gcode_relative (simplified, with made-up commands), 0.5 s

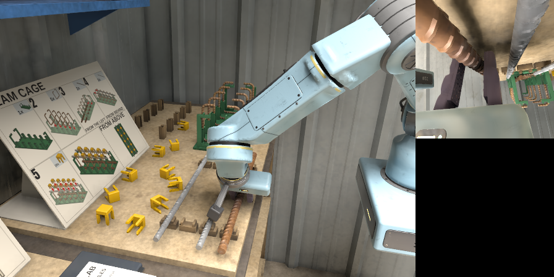R 487 206 39, 0 -50 -87, 100 -1 0, 26. Base. Camera 376 880 468, 24 -89 -39, -97 -26 0

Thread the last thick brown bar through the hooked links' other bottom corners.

G91 G1 X-0.2 Y0.0 Z-0.5 A0.0 B0.0 C0.0 S0.2
